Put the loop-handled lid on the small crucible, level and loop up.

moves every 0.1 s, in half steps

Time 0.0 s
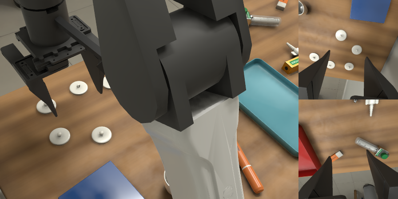C550 R599602423501600497422499438075 L484606331501600500422501438075

L500500500500500500487
L499504507500510500500
L496508521500524503484
L491514540499546504500
L490520555500564506487
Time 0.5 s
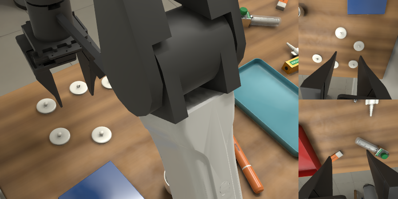C550 R599602423501600497422499438075 L483607336499600500412499453038

L490524564499578507500
L490524564499584507486
L490526566500588508500
L490528566500586508500
L490534561499584507500
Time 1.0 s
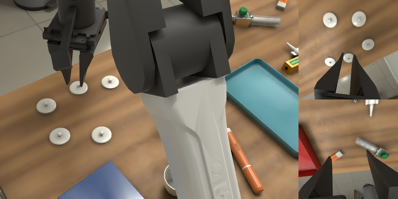C550 R599602423501600497422499438075 L481612350494600502402494519021

L491544551497580506500
L493540538497572506500
L497528528500560506500
L500522517500546506500
L501516510501530504500
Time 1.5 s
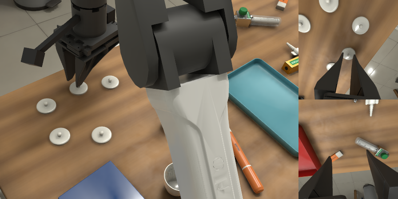C550 R599602423501600497422499438075 L479620357492600505422491562021

L501504507503518503500
hold
hold
hold
L506498514503504503500
L508510523503506503500
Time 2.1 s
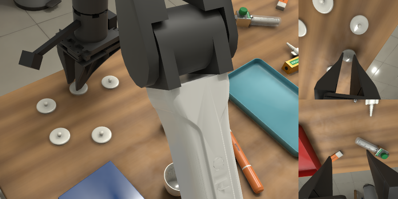C550 R599602423501600497422499438075 L479622357492600505425491566021

L508514523
L503514517500502503500
L500514511499500501479
hold
hold
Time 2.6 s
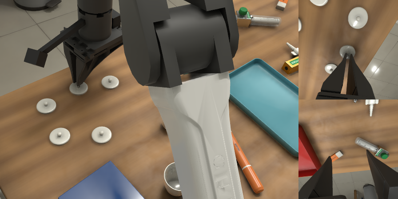C550 R599602423501600497422499438075 L480623360492599506426490567000

hold
hold
hold
L500506506500500500515
hold
hold
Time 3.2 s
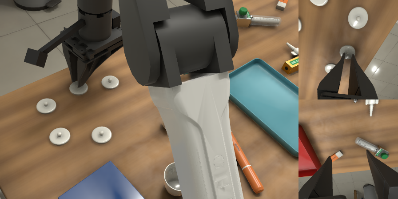C550 R599602423501600497422499438075 L480623360492599506426490567015

hold
L500510506499500501500
L501516504497500500500
L500516503497500500485
L501512504
hold
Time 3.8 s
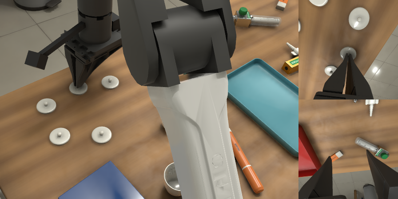C550 R599602423501600497422499438075 L480625360492600505426491567002

hold
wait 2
L511474500503506500500
L525444494504512499500
L552428479506526497500
L578430462507542496500
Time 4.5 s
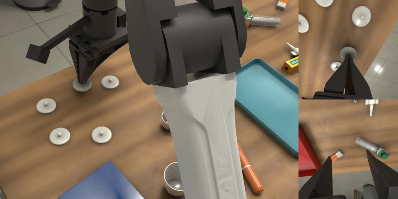C550 R599602423501600497422499438075 L484619358494600505431492572002

L602446450507558493500
L611462450507568493500
L613480450507574493500
L608490450506572492500
L589498457506564492500
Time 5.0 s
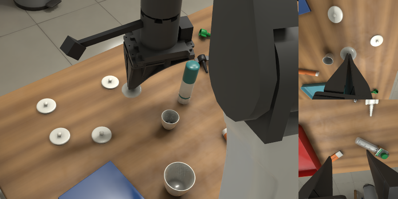C550 R599602423501600497422499438075 L509611347504600509476492597002

L571502464504554493500
L552504473504542496500
L535506482503528497500
L524516493501514499500
L518524499499506499500
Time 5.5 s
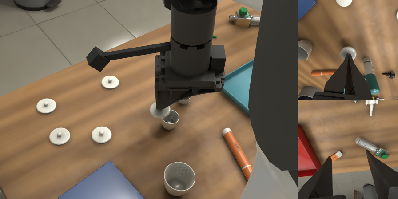C550 R599602423501600497422499438075 L520613340510599507504492600002

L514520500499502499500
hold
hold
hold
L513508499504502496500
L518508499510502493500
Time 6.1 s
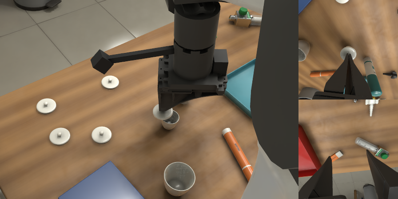C550 R599602423501600497422499438075 L522614341511599508505491600002

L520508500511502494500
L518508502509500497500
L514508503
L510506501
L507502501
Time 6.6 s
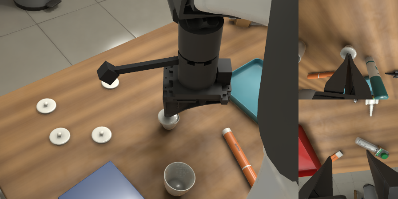C550 R599602423501600497422499438075 L524617341512599512504488599002

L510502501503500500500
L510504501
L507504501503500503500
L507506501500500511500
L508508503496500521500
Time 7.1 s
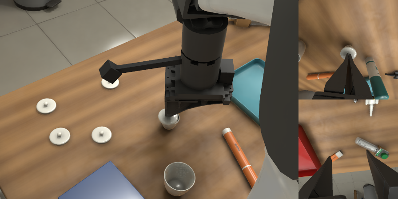C550 R599602423501600497422499438075 L525617341509599511504488599002

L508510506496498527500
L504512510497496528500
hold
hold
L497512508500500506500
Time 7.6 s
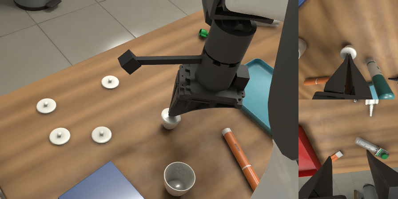C550 R599602423501600497422499438075 L527617341494599509504491600002

hold
hold
L497496506501500501500
L503484503
L510482501499500507500
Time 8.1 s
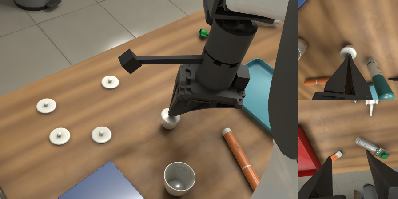C550 R599602423501600497422499438075 L527616340493599508505492600002

L513484507497498511500
L515484510498498516500
L513490507498498516500
L501502501
L492516500497500506500
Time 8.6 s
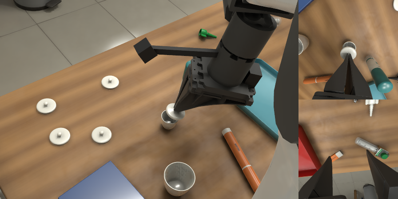C550 R599602423501600497422499438075 L529614341485599506504494600002

L490516499
hold
hold
L493510496
hold
L493512496497500500500
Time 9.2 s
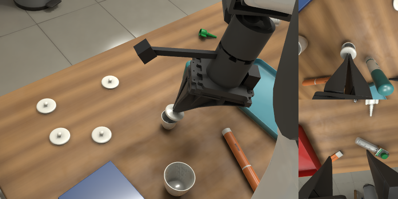C550 R599602423501600497422499438075 L529615341484599506504494600002

L493514496497500497500
L493516496
L493514496499500499500
L492512497
L490510496
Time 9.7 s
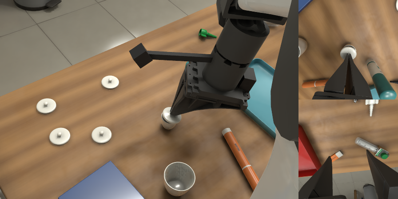C550 R599602423501600497422499438075 L527617341485599506504494600002

L492506497
L494506497499500496500
L497504500503502486500
L496502501507502479500
L493500501507502473500
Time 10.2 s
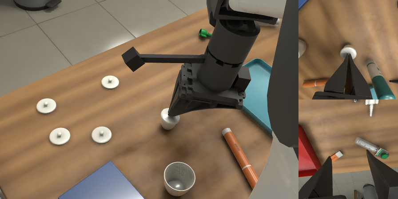C550 R599602423501600497422499438075 L526617341492599508504493600002

L494502500507504473500
L496500501506502480500
hold
hold
hold
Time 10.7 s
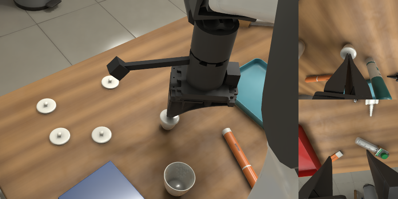C550 R599602423501600497422499438075 L526618341504599510504490599002

L500498500501500499518
hold
hold
hold
L499488501
L497468503
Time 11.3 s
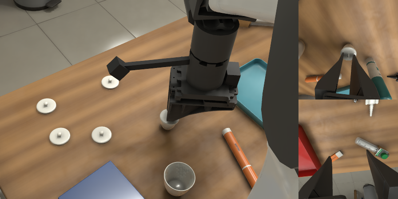C550 R599602423501600497422499438075 L525618341504599510504490599020

L497440503504500499500
L499412507
L500400506
L500402503
L501418499501500499540
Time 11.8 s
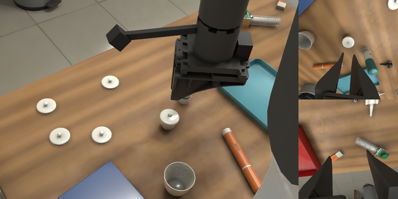C550 R599602423501600497422499438075 L525601341504599511504489599020

L500444497501500499540
L500466497501500499540
L500482500501500499527
L501486501
hold
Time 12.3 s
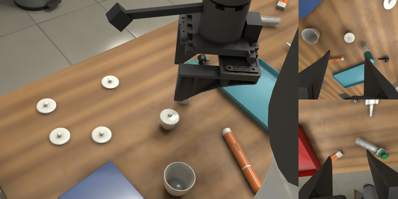C550 R599602423501600497422499438075 L525595340504599510504490599075

hold
hold
hold
hold
hold
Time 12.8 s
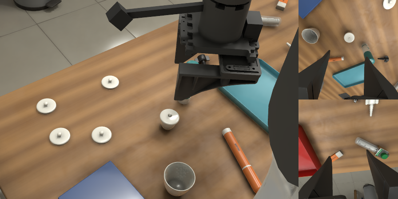C550 R599602423501600497422499438075 L525595341504599510504490599075

hold
hold
hold
hold
hold
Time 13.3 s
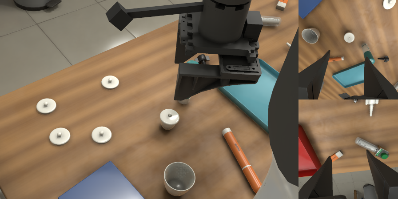C550 R599602423501600497422499438075 L525595341504599510504490599075

done
